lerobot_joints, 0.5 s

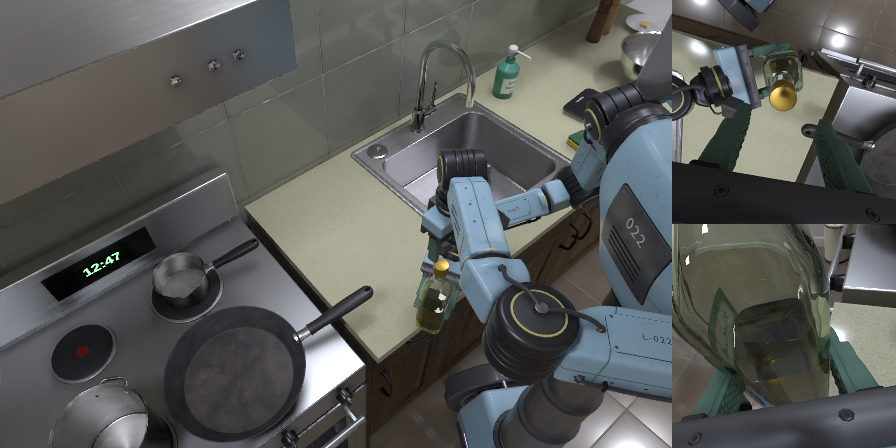R joints -21 19 -4 108 -107 51 -72, 330 -150 92, 48 74 -48, 84 -54 0, 61. L joints 92 -11 -93 85 -88 87 -140, 329 -152 329, 0 0 -100, 83 56 0, 56. Torso joints 553. Camera 571 405 1111, -4 -64 -77, -99 11 -4
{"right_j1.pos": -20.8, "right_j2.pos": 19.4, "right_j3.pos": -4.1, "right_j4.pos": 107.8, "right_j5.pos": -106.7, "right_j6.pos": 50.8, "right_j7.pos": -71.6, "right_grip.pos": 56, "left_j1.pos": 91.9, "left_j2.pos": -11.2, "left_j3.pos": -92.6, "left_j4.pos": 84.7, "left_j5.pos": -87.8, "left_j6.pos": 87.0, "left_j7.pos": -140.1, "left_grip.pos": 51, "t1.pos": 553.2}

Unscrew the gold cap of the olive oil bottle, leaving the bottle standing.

{"right_j1.pos": -20.6, "right_j2.pos": 19.6, "right_j3.pos": -4.0, "right_j4.pos": 107.4, "right_j5.pos": -105.5, "right_j6.pos": 51.0, "right_j7.pos": -72.7, "right_grip.pos": 47, "left_j1.pos": 86.7, "left_j2.pos": -11.7, "left_j3.pos": -98.1, "left_j4.pos": 84.2, "left_j5.pos": -92.4, "left_j6.pos": 82.2, "left_j7.pos": -139.7, "left_grip.pos": 45, "t1.pos": 553.2}
